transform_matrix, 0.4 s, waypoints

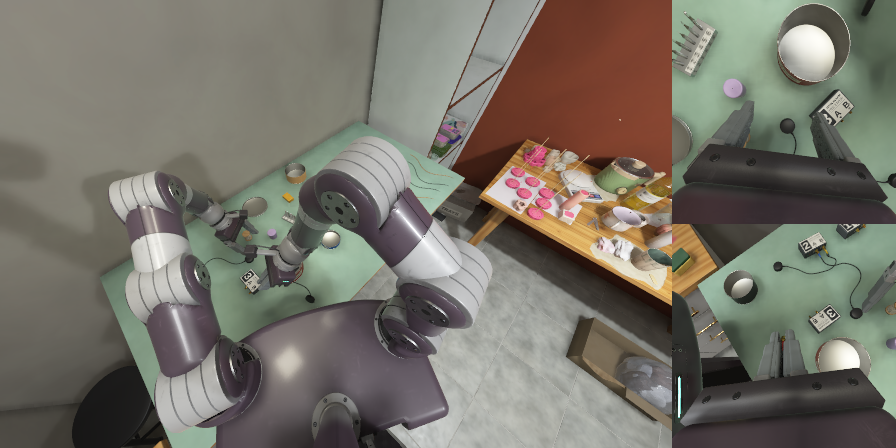R 268 120 231, -5 62 -78, 100 7 0, 8. L 490 185 118, -16 -36 -92, -91 40 0, 80. Base. Camera 11 -17 841, 54 -15 -83, -26 -97 0
right matrix: -0.051 0.998 -0.045 0.268 0.783 0.068 0.619 0.120 0.620 -0.004 -0.784 0.231; gripper: 0.008
left matrix: -0.373 -0.915 -0.156 0.490 -0.839 0.404 -0.363 0.185 0.395 -0.004 -0.918 0.118; gripper: 0.080
base: 0.000 0.000 0.000

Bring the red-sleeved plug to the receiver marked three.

right matrix: 0.080 0.994 0.077 0.311 0.733 -0.111 0.672 0.143 0.676 0.003 -0.737 0.178; gripper: 0.000
left matrix: -0.531 -0.816 -0.229 0.468 -0.748 0.578 -0.326 0.203 0.399 -0.001 -0.917 0.099
